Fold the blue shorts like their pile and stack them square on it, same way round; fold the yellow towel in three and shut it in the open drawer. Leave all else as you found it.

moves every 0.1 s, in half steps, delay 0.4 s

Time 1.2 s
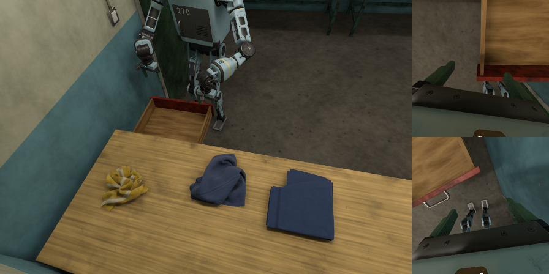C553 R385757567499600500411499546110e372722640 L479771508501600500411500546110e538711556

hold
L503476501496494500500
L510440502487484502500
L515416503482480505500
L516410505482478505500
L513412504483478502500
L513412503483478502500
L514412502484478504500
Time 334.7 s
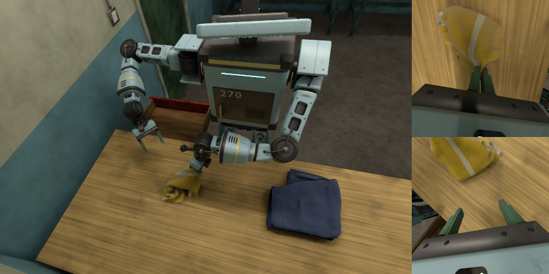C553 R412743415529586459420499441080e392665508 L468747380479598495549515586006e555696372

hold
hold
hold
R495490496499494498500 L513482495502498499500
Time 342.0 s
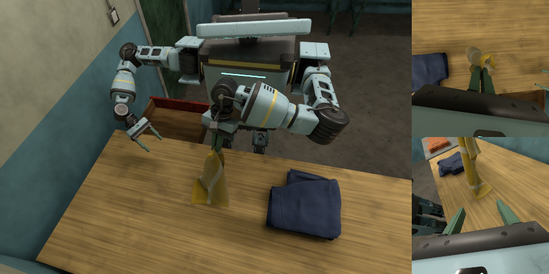C553 R420722403567552447438500422071e391668505 L493672360482593467413501550005e574640359

R504498500498500496500 L499488498499484503500
hold
hold
hold
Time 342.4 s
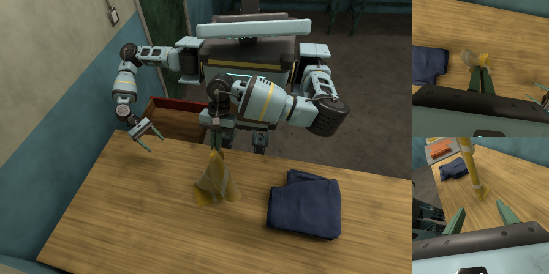C553 R422722403568547444437500423071e391669506 L492668358488591461405500531005e572631362

L500500500
hold
hold
hold
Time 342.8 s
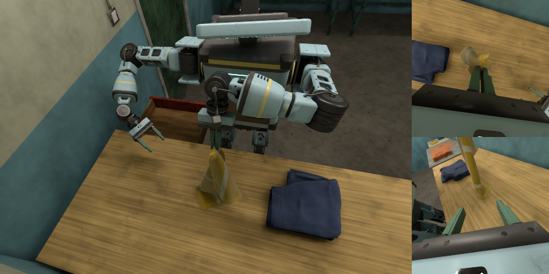C553 R423722403569546444437500423071e392669506 L492667358489591461403499526005e572631362

hold
hold
hold
hold
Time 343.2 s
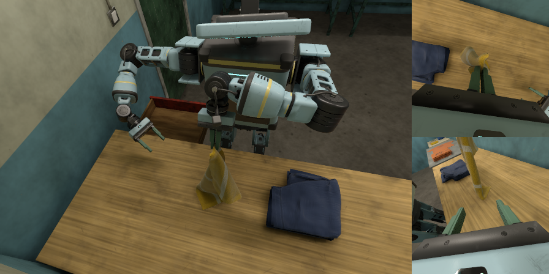C553 R423722403569546444437500423071e392669506 L492667358489591461404500526005e572631362

hold
hold
hold
hold
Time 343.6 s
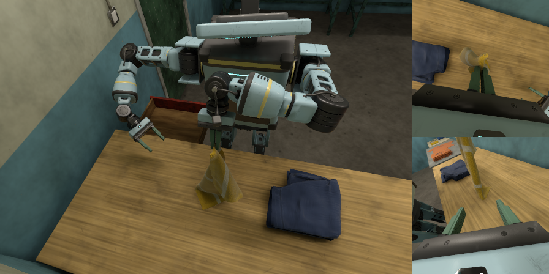C553 R423722403569546444437500423071e392669506 L492667358489591461404500526005e572631362

hold
hold
hold
hold
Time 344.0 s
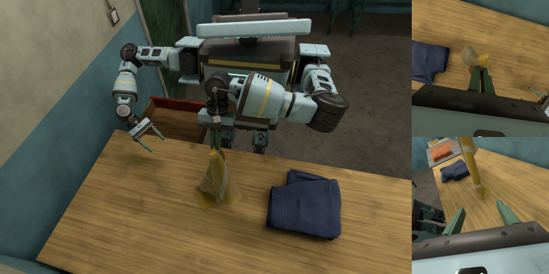C553 R423722403569546444437500423071e392669506 L492667358489591461404500526005e572631362

hold
hold
hold
hold
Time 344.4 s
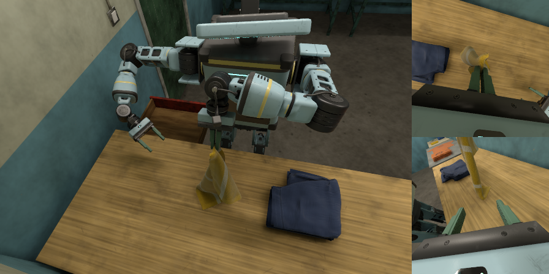C553 R423722403569546444437500423071e392669506 L492667358489591461404500526005e572631362

hold
hold
hold
hold
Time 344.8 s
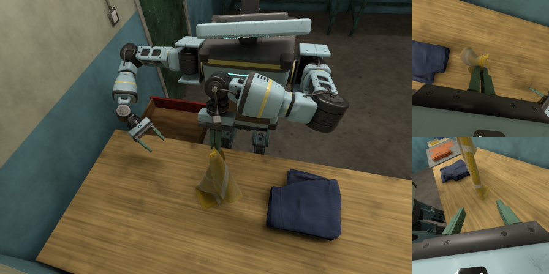C553 R423722403569546444437500423071e392669506 L492667358489591461404500526005e572631362

hold
hold
hold
hold
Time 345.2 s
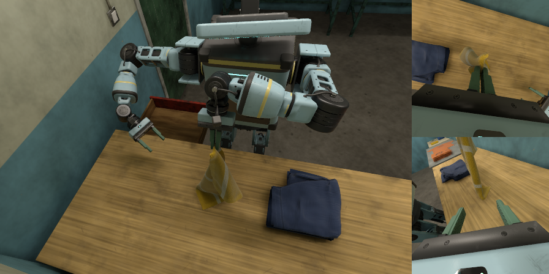C553 R423722403569546444437500423071e392669506 L492667358489591461404500526005e572631362

hold
L502498499500512500500
L503496496500526500500
L503494496500530500500
L503494496500530500500
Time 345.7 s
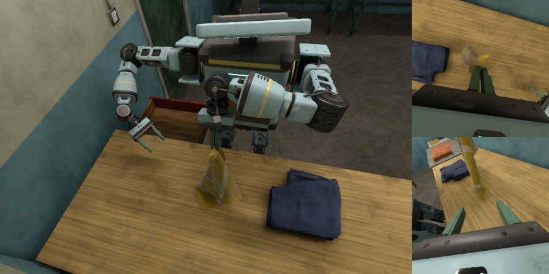C553 R423722403569546444437500423071e392669506 L492667358489591461404500526005e572631362

L503494496500530500500
L504496498500532500500
L502496499500532500500
L502494499500530500500
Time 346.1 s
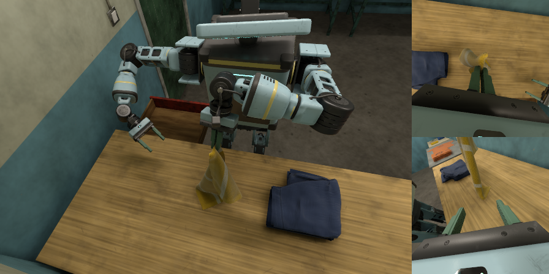C553 R423722403569546444437500423071e392669506 L493666357482591463410500543005e575632361

L504494498499530498500
L504494498500530500500
L504494498500530500500
L504496498500530500500
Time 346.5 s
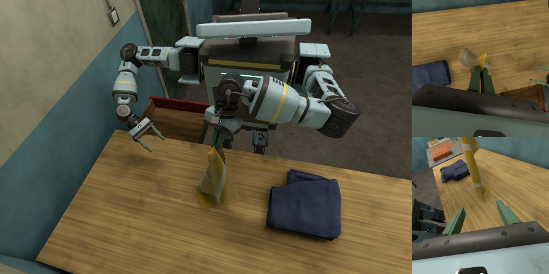C553 R423722403569546444437500423071e392669506 L493665357474591469423500563005e580635359

L504496498500532500500e517506498
L504494498500532500500
L504492498500530500500
R500502500 L504496498500530500500
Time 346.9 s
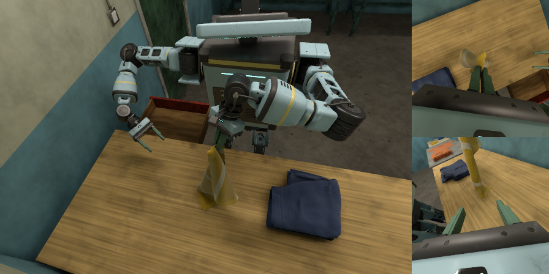C553 R423722403569546444437500423071e392669506 L494664357468591475439500579005e583637358

L504496498500530500500
L504494498500530500500
L504496498500530500500
L502498499500532500500
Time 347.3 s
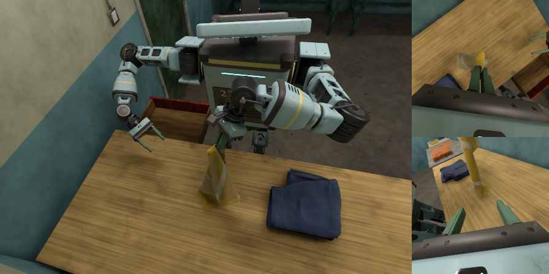C553 R423722403569546444437500423071e392669506 L495663356463591484460500591005e587639358

L502500499499532498500
L501500497499532498500
L501500497500530500500
L502500499500530500500
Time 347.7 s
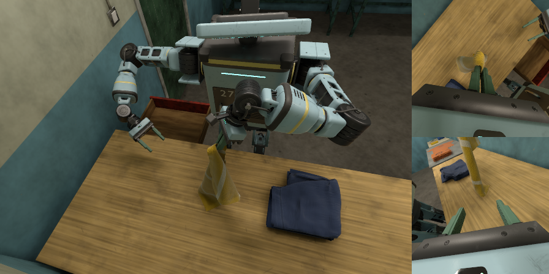C553 R423722403569546444437500423071e392669506 L496662356460591493482500598005e588642357

L502500499500532500500
L502500499500532500500
L502500499500532500500
L502500499500532500500
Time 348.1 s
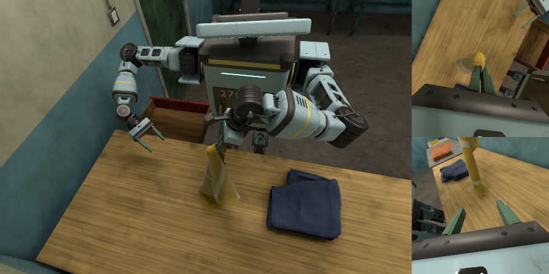C553 R423722403569546444437500423071e392669506 L496662355460592503508500600005e587645356

L503500496500530500500e491500500
L503500496500530500500
L504498498500532500500
L504500498500532500500
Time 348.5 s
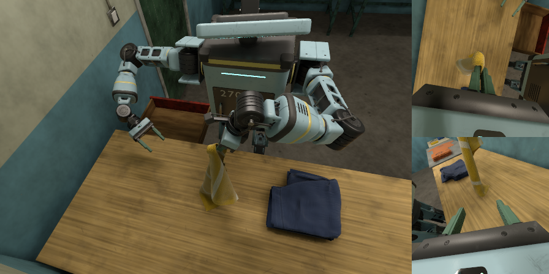C553 R423722403569546444437500423071e392669506 L496662355461591512530500596005e586647356

L504500498500530500500
L504500498500528500500
L502498499500518500500
hold
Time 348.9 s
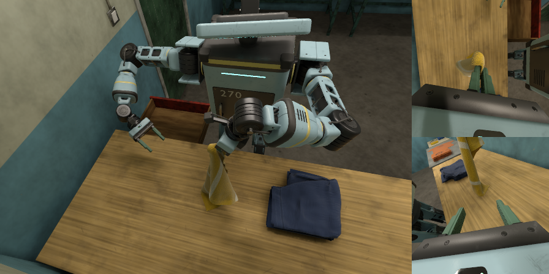C553 R423722403569546444437500423071e392669506 L497662354465591521551500586005e583647356

hold
hold
hold
hold
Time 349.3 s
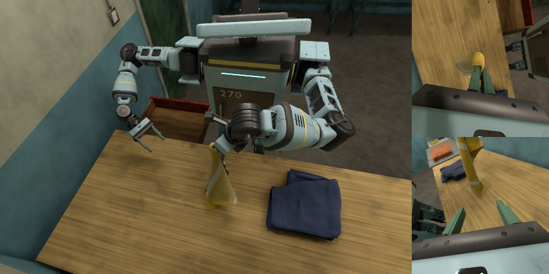C553 R423722403569546444437500423071e392669506 L498662354469591527565500576005e580648356

hold
L500500500
hold
hold
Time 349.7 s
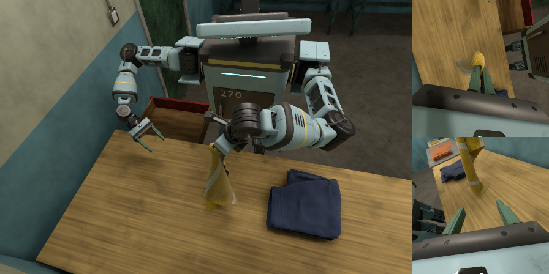C553 R423722403569546444437500423071e392669506 L498662354469591526565500576005e580648356

hold
hold
hold
hold
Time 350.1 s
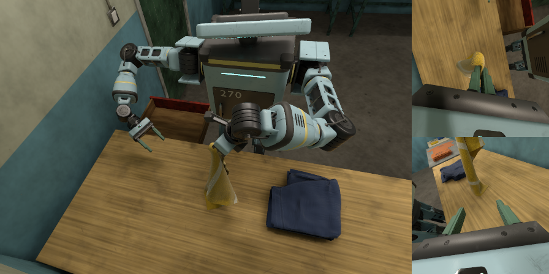C553 R423722403569546444437500423071e392669506 L498662354469591526565500576005e580648356

hold
hold
hold
hold
hold
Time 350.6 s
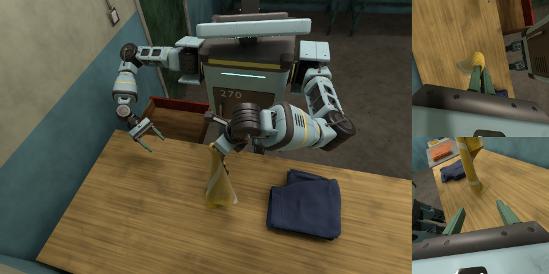C553 R423722403569546444437500423071e392669506 L498662354469591526565500576005e580648356

hold
L500500500500490500500
L500500500500478500500
L501500502500474500500
L499500503500474500500
L498500501500474500500
